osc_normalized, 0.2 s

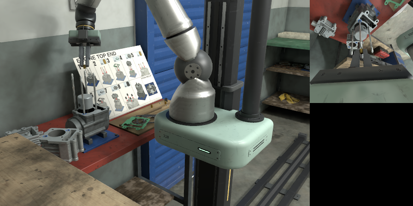R 148 -402 1025, 37 34 -87, -68 74 0, 9. Base. Camera 806 510 1273, -71 -62 -35, -65 76 -1

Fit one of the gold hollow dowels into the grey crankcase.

[0.000, 0.000, -0.039, 0.000, 0.000, 0.000, 1.00, 0.000, 0.000, 0.000]
